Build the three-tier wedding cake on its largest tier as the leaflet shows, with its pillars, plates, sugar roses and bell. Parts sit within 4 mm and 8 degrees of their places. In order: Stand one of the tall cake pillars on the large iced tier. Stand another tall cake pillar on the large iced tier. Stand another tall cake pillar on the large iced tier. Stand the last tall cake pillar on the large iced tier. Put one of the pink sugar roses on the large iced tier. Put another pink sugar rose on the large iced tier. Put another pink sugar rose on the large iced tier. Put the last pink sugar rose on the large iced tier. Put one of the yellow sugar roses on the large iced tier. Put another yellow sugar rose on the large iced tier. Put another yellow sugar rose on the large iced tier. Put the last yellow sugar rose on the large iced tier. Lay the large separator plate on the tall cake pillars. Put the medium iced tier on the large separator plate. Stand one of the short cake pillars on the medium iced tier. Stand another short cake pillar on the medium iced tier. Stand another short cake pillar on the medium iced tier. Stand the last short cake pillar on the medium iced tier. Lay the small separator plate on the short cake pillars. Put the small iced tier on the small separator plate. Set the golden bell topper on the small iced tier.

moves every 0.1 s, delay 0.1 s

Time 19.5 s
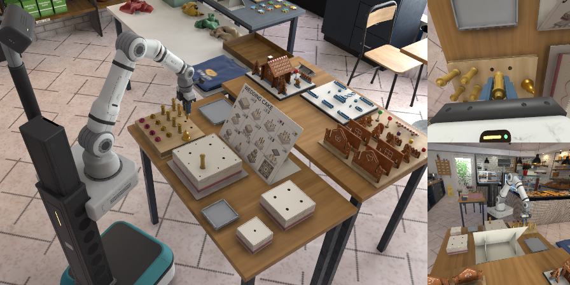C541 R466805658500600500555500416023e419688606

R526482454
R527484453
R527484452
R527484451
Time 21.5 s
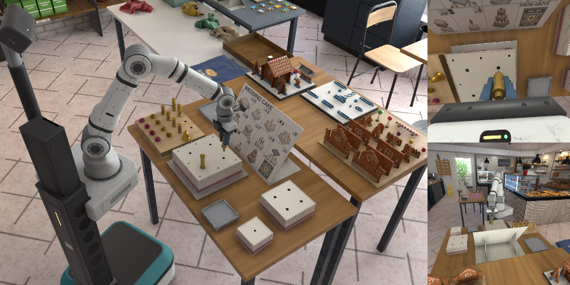C541 R511788580500600500555500416023e431682568

hold
hold
R500505501
R500511501
R500517501
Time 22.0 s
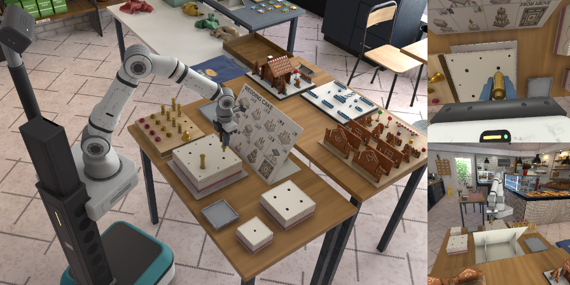C541 R510789580500600500555500416023e432683568

R500520500
R500520500
R500518500
R500518500
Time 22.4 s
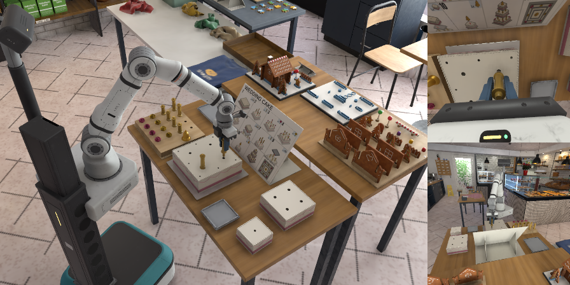C541 R510797580500600500555500416023e435685569

R500519499
R500518499
R500513500
R499507500
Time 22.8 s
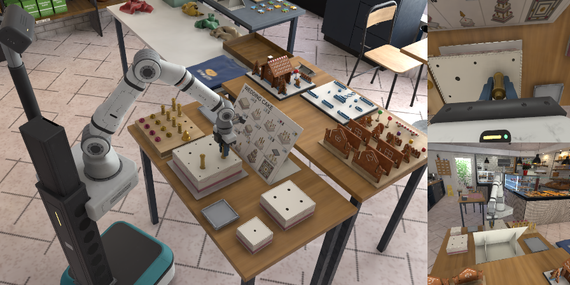C541 R511805580500600500555500416023e439688569

hold
hold
R500504500500500500515
hold
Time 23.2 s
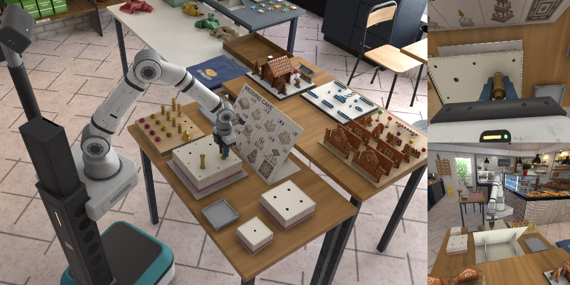C541 R511806580500600500555500416023e439688569

hold
hold
R499497500
R500492500
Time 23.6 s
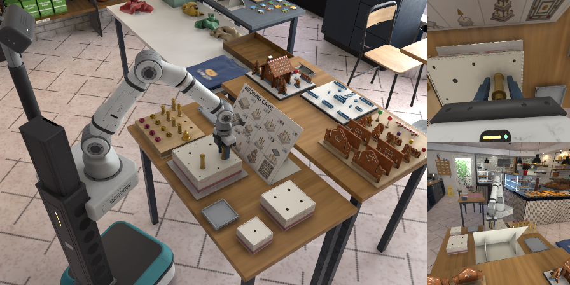C541 R510807580500600500555500416038e440688569

R500485500
R500471500
R500458501
R497452506
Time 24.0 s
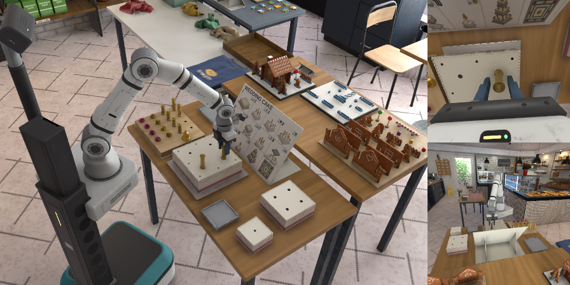C541 R511798580500600500555500416038e436686569

R492455513
R485464527
R477475539
R473485547
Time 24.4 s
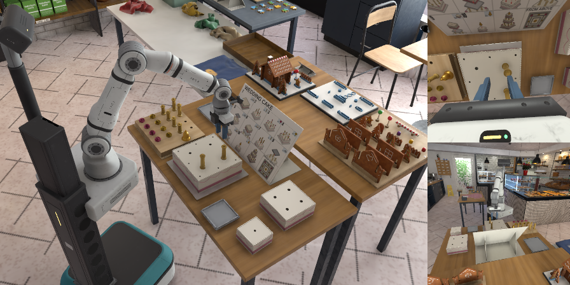C541 R506781588501600500555500416038e426680570

R472491548
R471494549
R471495549
R471496549
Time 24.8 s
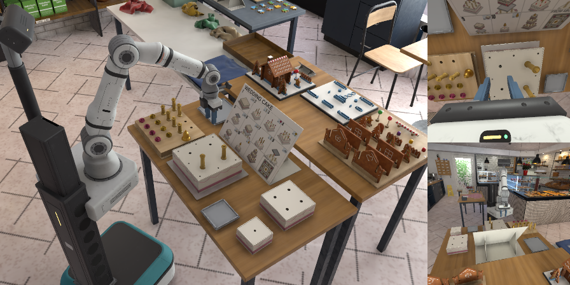C541 R494777608500600499555499416038e418677576

R472497549
R471498549
R471499550
R471500549
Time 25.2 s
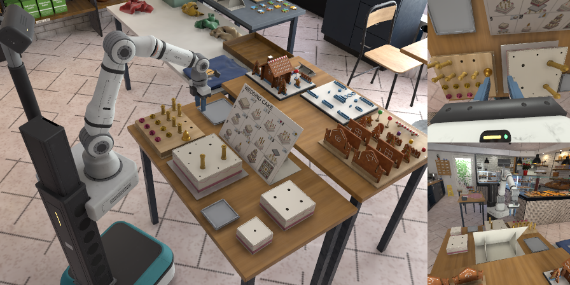C541 R482776629500600499555499416038e413676582

R472501549
R472504549
R472507550
R472510549
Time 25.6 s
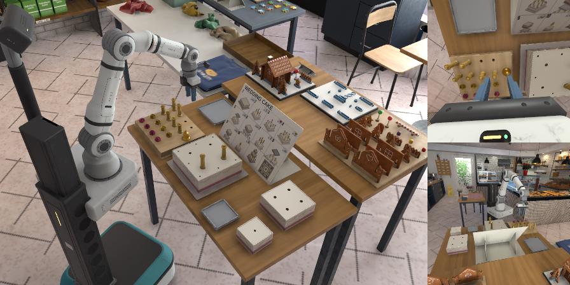C541 R470777649500600499555499416038e411677590

R472513548
R474520545502500500500
R476527541
R481537533
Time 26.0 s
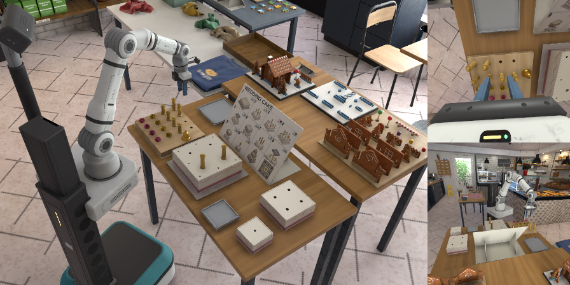C541 R459784669500600500555499416038e410682601

R486543523
R493540512
R497531504
R500518499
